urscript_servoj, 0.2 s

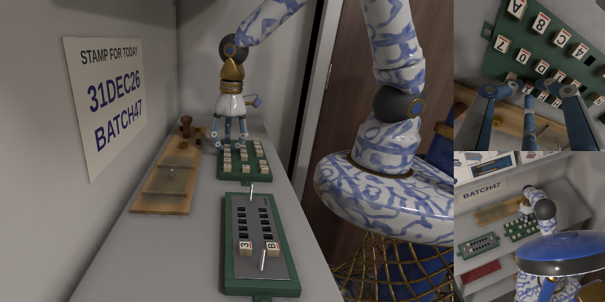R joints -11 23 -22 113 12 46 -107, 473 -51 35, 1 0 -100, 0 100 0, 23, tips 0 -19 146, 17 10 147, -17 10 147. Torso joints 478. Base. Camera 492 611 307, -3 -91 -40, -100 0 5
servoj([-0.1908, 0.4019, -0.3764, 1.9708, 0.2039, 0.7984, -1.8761])
rq_move(214)
set_thumb([0.000, -0.019, 0.146])
set_index([0.017, 0.010, 0.147])
set_middle([-0.017, 0.010, 0.147])
set_torso([0.478])
set_base([0.000, 0.000, 0.0000])

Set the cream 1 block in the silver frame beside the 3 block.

servoj([-0.1904, 0.4031, -0.3755, 1.9719, 0.2046, 0.7951, -1.8770])
set_thumb([0.000, -0.019, 0.147])
set_index([0.016, 0.009, 0.147])
set_middle([-0.016, 0.009, 0.147])
set_base([0.000, 0.000, -0.0004])
